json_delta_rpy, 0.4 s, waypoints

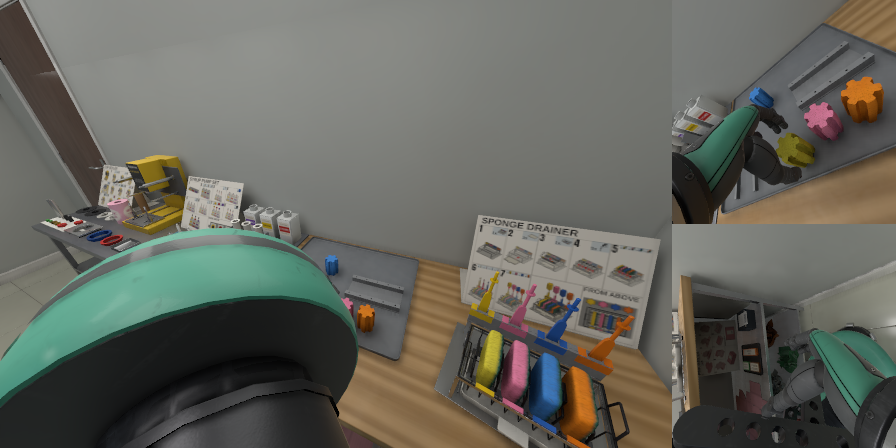R 73 -222 701, 55 83 -9, 57 -45 -69, 96, tips 15 -12 123, 21 106 124, 4 106 125, -13 107 122, -28 104 102. L 223 544 880, 4 4 -100, -74 -67 -6, 66, tips 15 -6 125, 23 -87 126, 6 -87 125, -10 -40 66, -22 -39 60. Base. Head 63 28. Camera 60 81 1421, 38 79 -49, 89 -45 -4

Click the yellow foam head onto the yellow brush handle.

{"right": {"position": {"x": 0.0, "y": 0.1, "z": 0.1}, "thumb": {"thumb_x": 0.0, "thumb_y": 0.1, "thumb_z": 0.0}, "index": {"index_x": 0.0, "index_y": -0.1, "index_z": 0.0}, "middle": {"middle_x": 0.0, "middle_y": -0.1, "middle_z": 0.0}, "ring": {"ring_x": 0.0, "ring_y": -0.1, "ring_z": 0.0}, "little": {"little_x": 0.0, "little_y": -0.1, "little_z": 0.0}}, "left": {"position": {"x": 0.4, "y": -0.2, "z": -19.8}, "rotation": {"roll": 0.1, "pitch": -0.1, "yaw": 0.0}, "thumb": {"thumb_x": 0.1, "thumb_y": 0.7, "thumb_z": -0.1}, "index": {"index_x": 0.0, "index_y": -0.2, "index_z": 0.0}, "middle": {"middle_x": 0.0, "middle_y": 0.3, "middle_z": 0.1}, "ring": {"ring_x": -0.3, "ring_y": 0.0, "ring_z": 0.1}, "little": {"little_x": 0.2, "little_y": 0.0, "little_z": 0.1}}, "head": {"pan": -0.1, "tilt": 0.0}}
